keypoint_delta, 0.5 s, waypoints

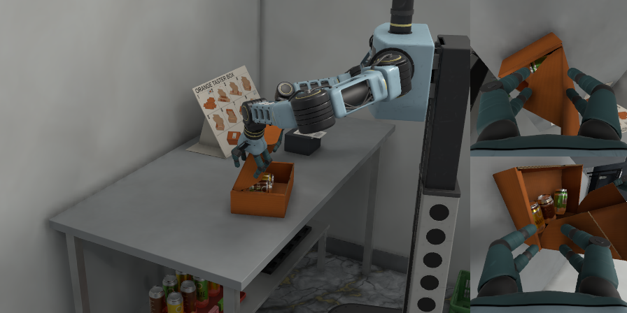R 115 784 1997, -29 62 -73, -23 -79 -57, 35, tips 19 -25 131, 19 26 131, -19 25 131, -19 -25 131. L 44 751 1727, -6 93 36, -79 -26 55, 55, tips 19 36 131, 19 -35 131, -19 -36 131, -19 38 131. Base. Camera 922, 0 38 92, 100 0 0

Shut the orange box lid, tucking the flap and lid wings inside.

R522544497500504503498497498t500500500i500503501m500501500r500500500 L508547497504502498495500501t500500499i500500500m500500499r500496501 B500500500
